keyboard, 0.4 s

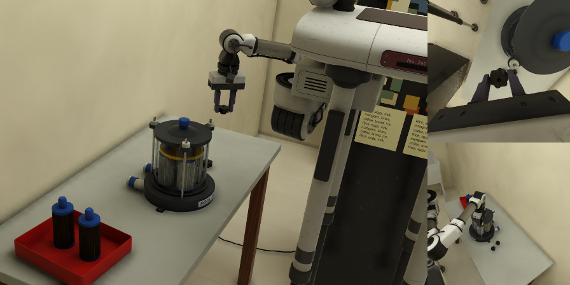R 89 591 1491, 0 100 1, -96 0 -29, 37. Base. Camera 880, 4 43 90, 100 -9 0

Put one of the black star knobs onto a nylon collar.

> a25 s7 q45 x37
